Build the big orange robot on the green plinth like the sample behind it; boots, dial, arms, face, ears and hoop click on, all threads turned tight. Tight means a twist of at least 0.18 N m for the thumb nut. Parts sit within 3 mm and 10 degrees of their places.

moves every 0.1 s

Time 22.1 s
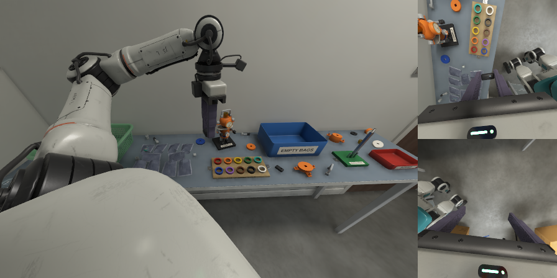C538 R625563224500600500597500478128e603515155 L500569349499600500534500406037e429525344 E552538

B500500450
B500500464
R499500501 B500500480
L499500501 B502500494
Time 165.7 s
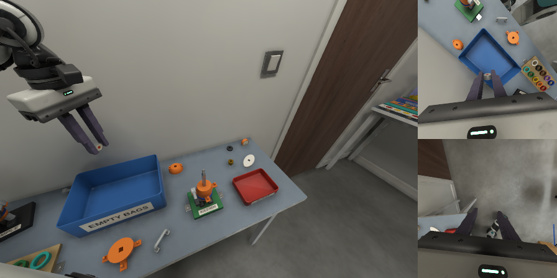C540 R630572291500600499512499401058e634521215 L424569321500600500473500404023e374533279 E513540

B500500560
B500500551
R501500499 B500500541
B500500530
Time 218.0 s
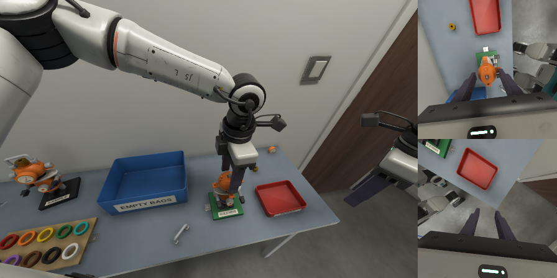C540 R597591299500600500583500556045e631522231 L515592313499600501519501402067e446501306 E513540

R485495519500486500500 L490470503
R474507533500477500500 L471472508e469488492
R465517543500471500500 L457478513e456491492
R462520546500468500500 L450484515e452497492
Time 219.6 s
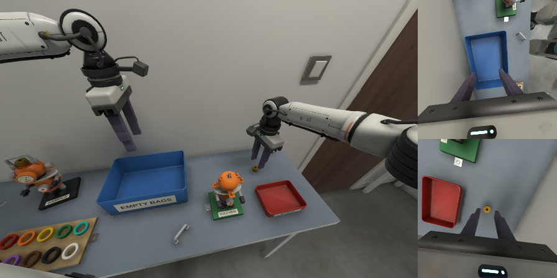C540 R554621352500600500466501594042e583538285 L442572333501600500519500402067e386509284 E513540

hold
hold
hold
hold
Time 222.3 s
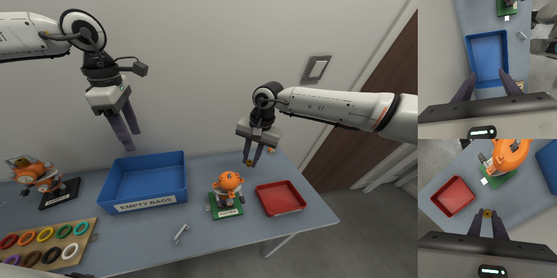C540 R537603337501600500413500550025e588528283 L442572333500600500519500402067e386509284 E513540

R473461476500466500500
R472462475500466500500
R472464475499466500500
R473465476499467500500
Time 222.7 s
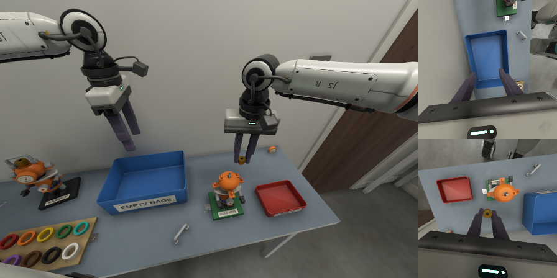C540 R526586326500600501400500500025e586519281 L442572333500600500519500402067e386509284 E513540

R473468477499468500500
R475474477499469500500
R480488482500475500500
R487499488500484500500
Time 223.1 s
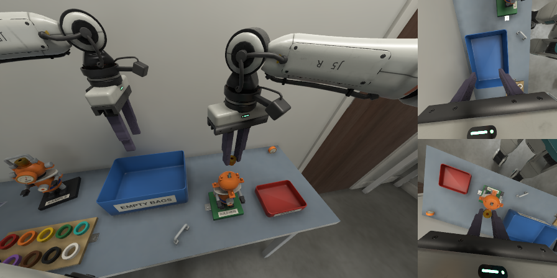C540 R516578318501600501408501460025e582515281 L442572333500600500519500402067e386509284 E513540

R493503494499492501500
hold
hold
hold
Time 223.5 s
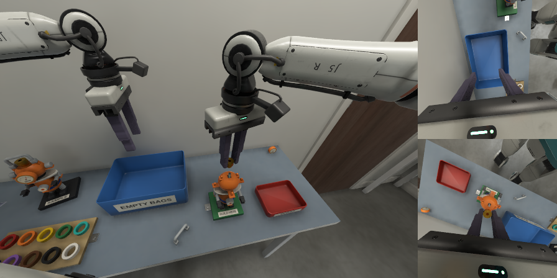C540 R515578317500600500410500456025e581515282 L442572333500600500519500402067e386509284 E513540

R501502495
R502503490
R502504490
R501504493e503497498
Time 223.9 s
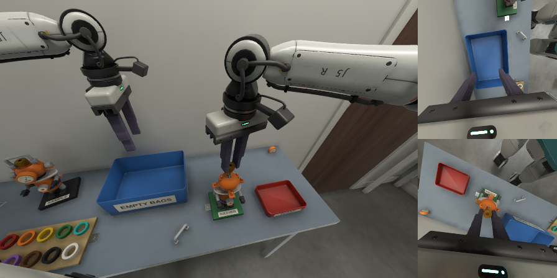C540 R515580313500600500410500456025e583516281 L442572333500600500519500402067e386509284 E513540

R501505497
R500506499 L500500500
R500508500
R500508500
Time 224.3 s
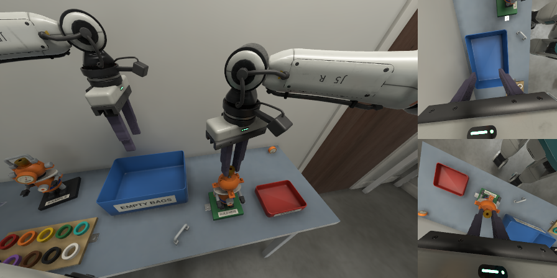C540 R516583313500600500410500456025e584516281 L442572333500600500519500402067e386509284 E513540

R500508500501500500500
R500508500
R500505500
R500502500
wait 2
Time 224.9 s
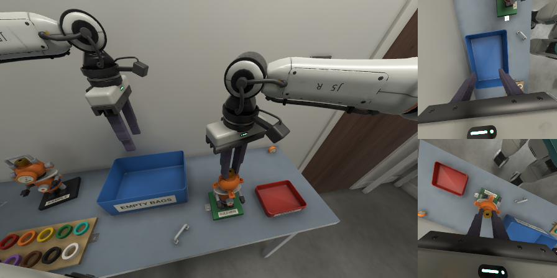C540 R516585313500600501410500456025e584517282 L442572333500600500519500402067e386509284 E513540

R500501500500522500500
R501501500500545500500
R501501500500554500500
R500501500500554500500e496488497
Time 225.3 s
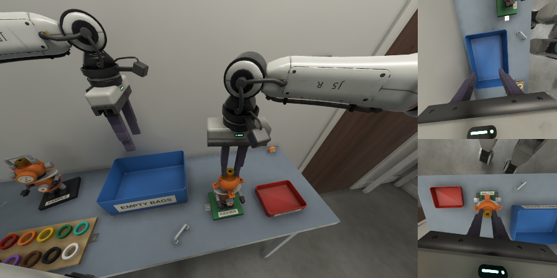C540 R516585313500600501400500508025e584515281 L442572333500600500519500402067e386509284 E513540

R500501500500554500500
R500501500500554500500
R500501500500553500500
R500501500500553500500e495488497
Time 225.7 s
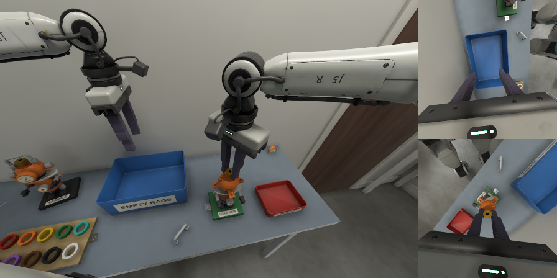C540 R516585313501600500437500577025e582511280 L442572333500600500519500402067e386509284 E513540

R500501500500554500500
R500501500500554500500
R500501500500554500500
R500501500500554500500e494487495
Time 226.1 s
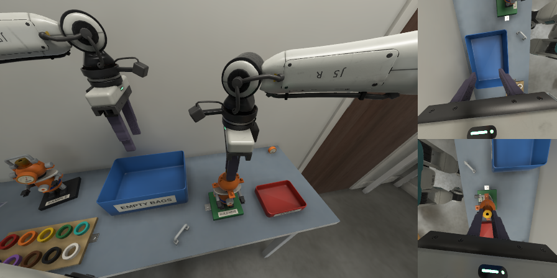C540 R516586313501600499512500599025e580506278 L442572333500600500519500402067e386509284 E513540

R500501500500554500500
R500501500500554500500
R500501500500554500500
R500501500500554500500e492486493
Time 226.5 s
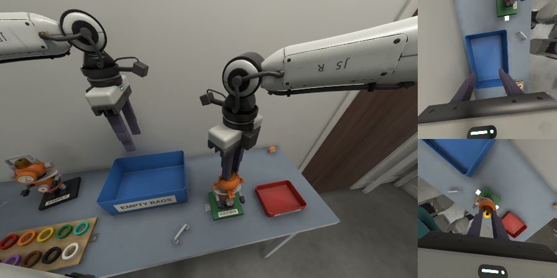C540 R516586313500600499581500559025e578500276 L442572333500600500519500402067e386509284 E513540

R500501500500554500500
R500501500500553500500
R500501501500553500500
R500501501500554500500e488484492
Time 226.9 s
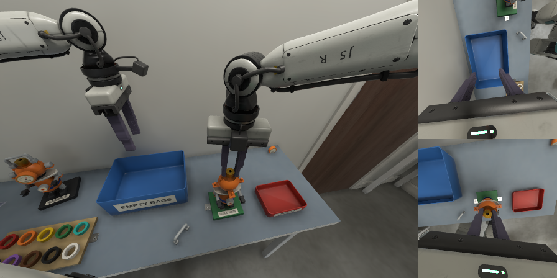C540 R516585313499600499599501483025e574494273 L442572333500600500519500402067e386509284 E513540

R500501501500554500500
R500501501500554500500
R500501501500554500500
R500501501500553500500
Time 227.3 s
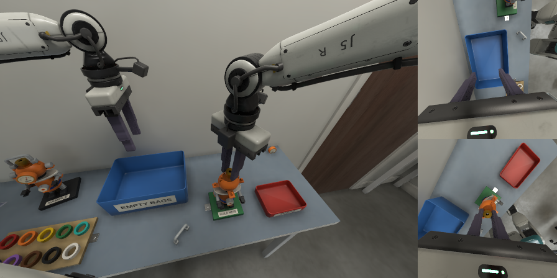C540 R515586313498600499555501417025e569488269 L442572333500600500519500402067e386509284 E513540

R501501501500553499500
R501501501500550499500e477486488
R501501500500531499500
R501500500500511498510
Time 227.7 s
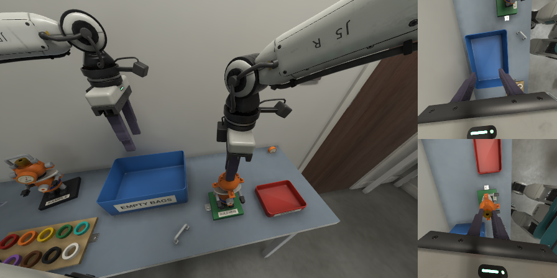C540 R516586313498600501492500400025e562482264 L442572333500600500519500402067e386509284 E513540

R501500500500502498506
R501500500500500499500
hold
hold
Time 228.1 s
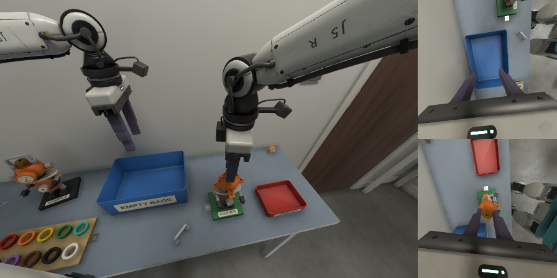C540 R516586313500600500490500400035e560482264 L442572333500600500519500402067e386509284 E513540

hold
hold
hold
hold
hold
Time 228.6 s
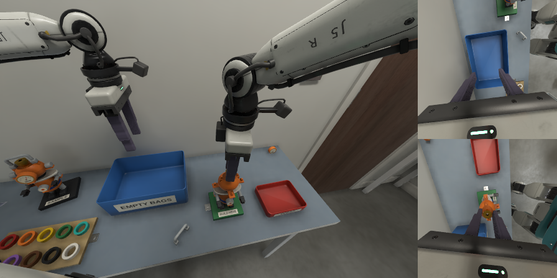C540 R516586313500600500490500400031e560482264 L442572333500600500519500402067e386509284 E513540

R500500500500496500500
R500500500500479500500
R500500500500460500500
R500500500500451500500
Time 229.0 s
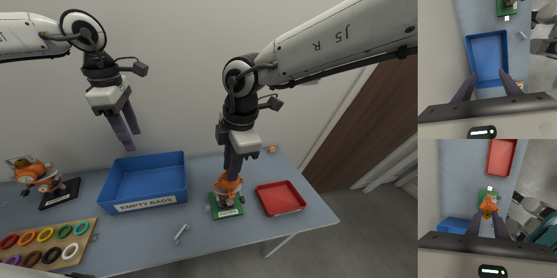C540 R516586313500600500531500405031e564484266 L442572333500600500519500402067e386509284 E513540

R500500500500449500500
R500500500500449500500
R500500500500449500500
R500501500500449500500
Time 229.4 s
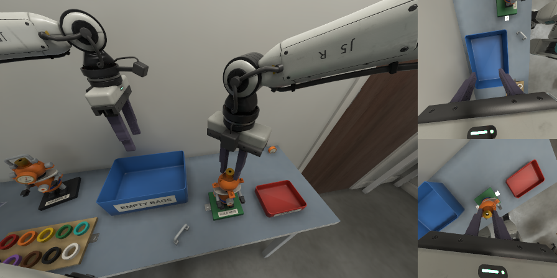C540 R516586313500600500588500453031e571490270 L442572333500600500519500402067e386509284 E513540

R500501500500449500500
R500500500500450500500
R500500500500450500500e508512506
R500500500500449500500
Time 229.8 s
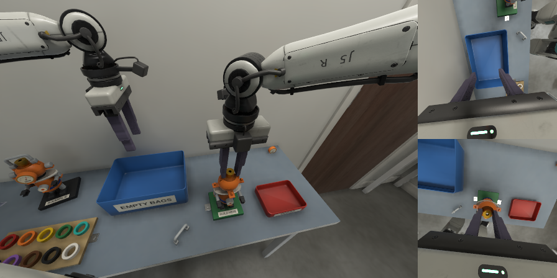C540 R516586313500600500596500527031e576496274 L442572333500600500519500402067e386509284 E513540

R500500500500449500500
R500500500500449500500
R500500500500449500500
R500500500500449500500e505511505
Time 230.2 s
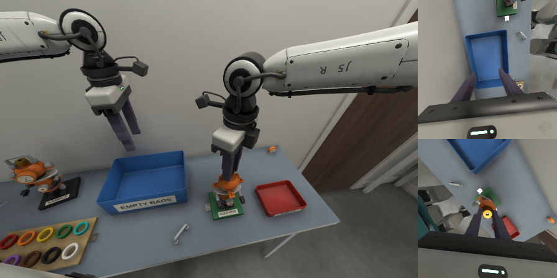C540 R516585313500600500550500587031e580503277 L442572333500600500519500402067e386509284 E513540

R500500500500449500500
R500500500500449500500
R500500500500449500500
R500500500500449500500e502510504
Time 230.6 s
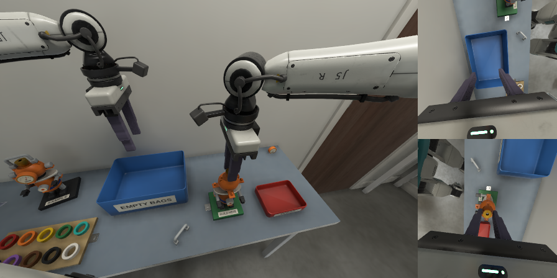C540 R516585313500600500476500597031e582508279 L442572333500600500519500402067e386509284 E513540

R500501500500449500500
R500500500500449500500
R500500500500449500500
R499500500500450500500e501508503
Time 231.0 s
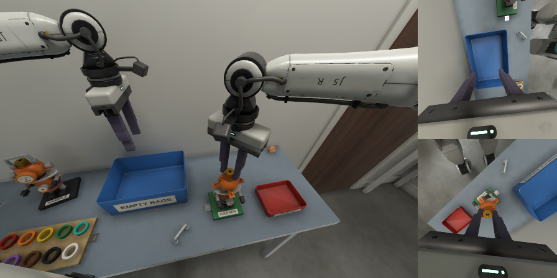C540 R516586313500600500415500553031e583513280 L442572333500600500519500402067e386509284 E513540

R500500500500450499500
R500500500500449500500
R500501500500449500500
R500501500500449500500e501507502
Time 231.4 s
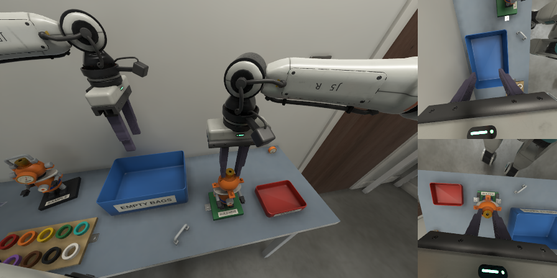C540 R516586313500600500402500480031e584517281 L442572333500600500519500402067e385509284 E513540

R500500500500449500500
R500499500500449500500
R500500500500452500469
R500500500501470499500
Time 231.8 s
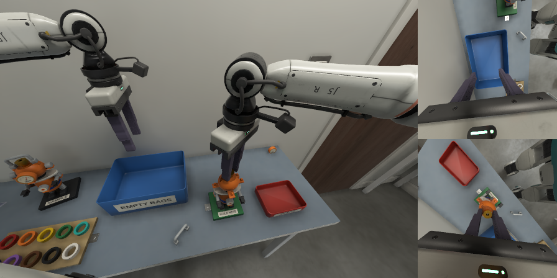C540 R516586313500600500439500421029e584520282 L442572333500600500519500402067e386509284 E513540

hold
R500500500500499500500
hold
R500500500500500500500
hold
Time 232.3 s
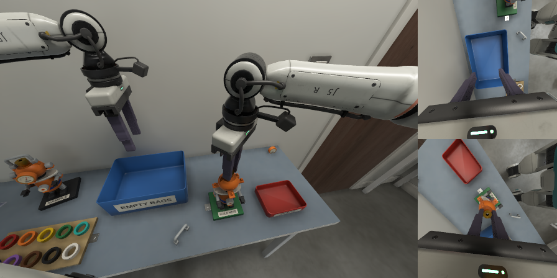C540 R516586313500600500442500418024e584521282 L442572333500600500519500402067e386509284 E513540

hold
R500500500500523500500
R500500500500546500500e498491498
R500500500500554500500
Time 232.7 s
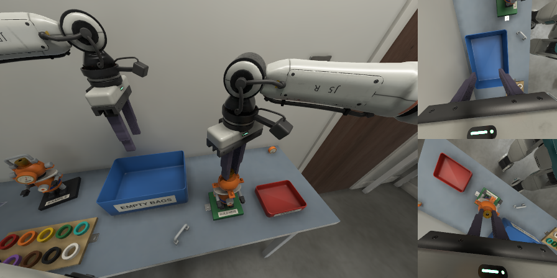C540 R516586313500600500413500451024e584519282 L442572333500600500519500402067e386509284 E513540

R500500500500554500500
R500500500500554500500e499490497
R500500500500555500500
R500500500500555500500
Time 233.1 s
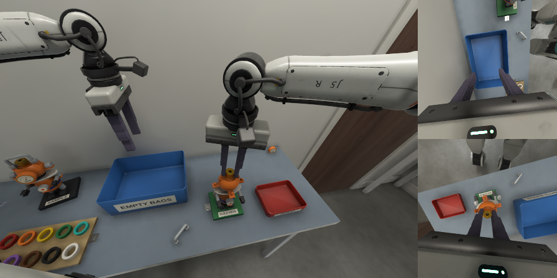C540 R516586313500600500405500530024e583515281 L442572333500600500519500402067e386509284 E513540

R500500500500555500500e497489497
R500500500500554500500
R500500500500554500500
R500500500500555500500e497488496
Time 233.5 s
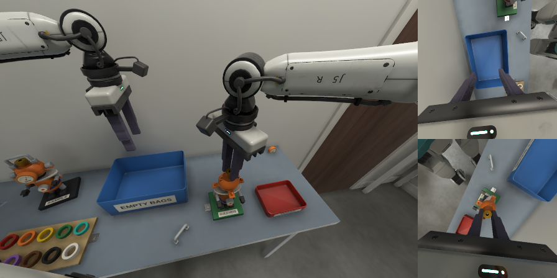C540 R516586313500600500457500590024e582511280 L442572333500600500519500402067e386509284 E513540

R500500500500555500500
R500500500500555500500
R500500500500555500500e495487495
R500500500500554500500
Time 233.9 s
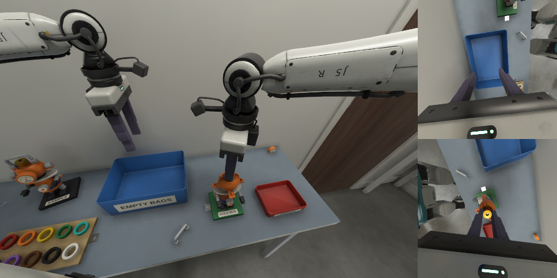C540 R516586313500600500537500593024e581505278 L442572333500600500519500402067e386509284 E513540

R500500500500554500500
R500500500500555500500e493485493
R500500500500555500500
R500500500500554500500
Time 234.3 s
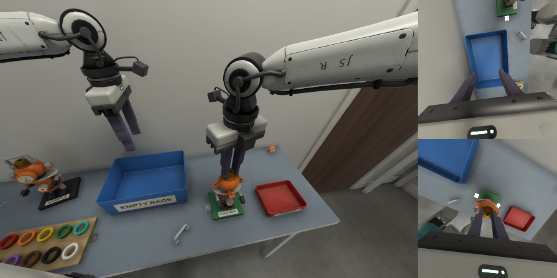C540 R516586313500600500593501536024e578499275 L442572333500600500519500402067e386509284 E513540

R500500500500554500500
R500500500500555500500
R500500500500555500500e487483491
R500500500500554500500
